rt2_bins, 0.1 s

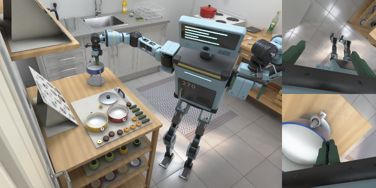R 175 -813 137, 0 0 -100, -90 -44 0, 4. L 341 266 435, 0 0 -100, 0 -100 0, 110. Base. Camera 1240 226 970, -69 -39 -62, -53 84 6

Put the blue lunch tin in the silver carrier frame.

0 128 128 117 128 128 127 255 128 128 128 128 128 128 0 128 128 128
